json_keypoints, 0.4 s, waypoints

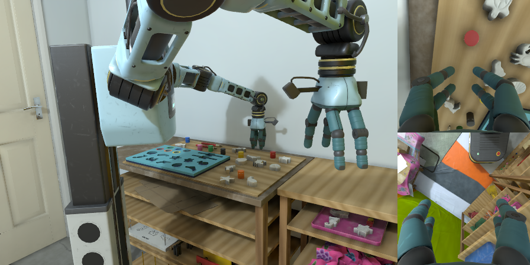R 412 -292 287, 0 0 -100, 0 100 0, 112, tips 19 -66 131, 19 66 131, -19 66 131, -19 -66 131. L 480 568 63, 0 0 -100, -43 -90 0, 30, tips 19 23 131, 19 -23 131, -19 -23 131, -19 23 131. Base. Camera 153 -816 452, 3 97 -22, 100 -4 -4
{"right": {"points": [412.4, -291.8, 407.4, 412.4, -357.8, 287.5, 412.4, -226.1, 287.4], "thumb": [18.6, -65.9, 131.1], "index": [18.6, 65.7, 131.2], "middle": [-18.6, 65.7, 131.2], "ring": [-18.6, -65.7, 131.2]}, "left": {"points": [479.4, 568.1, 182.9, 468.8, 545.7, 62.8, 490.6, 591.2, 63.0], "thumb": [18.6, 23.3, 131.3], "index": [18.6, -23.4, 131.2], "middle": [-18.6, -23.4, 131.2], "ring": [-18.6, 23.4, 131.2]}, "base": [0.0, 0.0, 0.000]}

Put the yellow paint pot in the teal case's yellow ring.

{"right": {"points": [412.3, -291.7, 407.5, 412.3, -357.7, 287.6, 412.3, -226.0, 287.4]}, "left": {"points": [426.7, 556.5, 188.0, 423.2, 545.4, 68.0, 429.6, 568.3, 68.1], "thumb": [18.6, 7.9, 127.3], "index": [18.6, -3.8, 125.2], "middle": [-18.6, -3.9, 125.2], "ring": [-18.6, 3.9, 125.1]}, "base": [-0.1, -0.2, 0.000]}
